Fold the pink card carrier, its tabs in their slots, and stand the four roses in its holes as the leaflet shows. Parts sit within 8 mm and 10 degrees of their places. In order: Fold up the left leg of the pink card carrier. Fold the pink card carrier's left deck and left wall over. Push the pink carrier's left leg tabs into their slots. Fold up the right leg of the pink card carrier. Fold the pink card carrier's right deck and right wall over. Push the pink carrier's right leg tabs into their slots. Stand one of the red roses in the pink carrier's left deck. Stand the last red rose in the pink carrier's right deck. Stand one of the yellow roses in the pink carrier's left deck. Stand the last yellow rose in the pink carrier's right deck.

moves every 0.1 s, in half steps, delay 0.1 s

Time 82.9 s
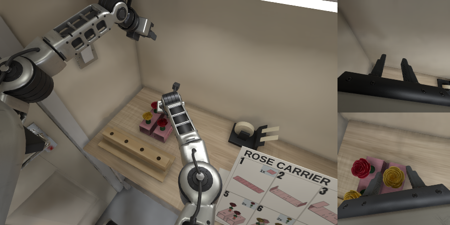C551 R503645369501586551600500499061e517589271 L480574410536564568589500454040e418559318

R500418500500500500505
R499402494
R498408485500498500520
R499414470
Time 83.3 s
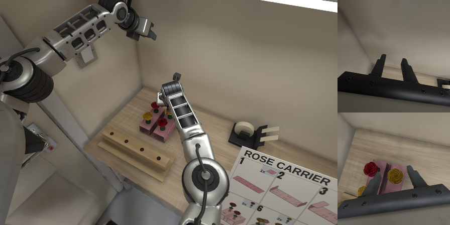C551 R503630369501586551600500499066e519582270 L480573410536564568589500453040e418559318

R498424457500500500513
R497440455
R498458464
R500480479
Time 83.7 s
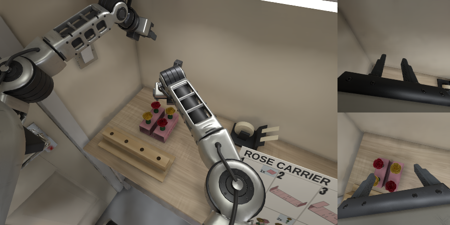C551 R503613361501586552600499499100e528571265 L480573410536564568589500453040e418559318

hold
hold
hold
hold
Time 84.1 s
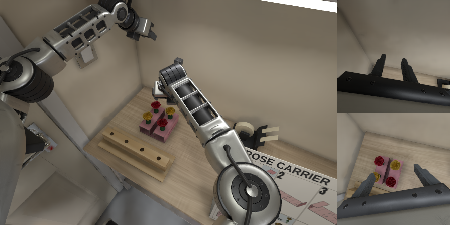C551 R503611358501586551600500499100e530569263 L480574410536564568589500453040e418559318

hold
hold
hold
hold
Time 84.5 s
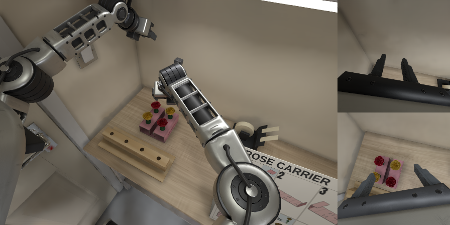C551 R503611358501586551600500499100e530569263 L480574410536564568589500454040e418559318

hold
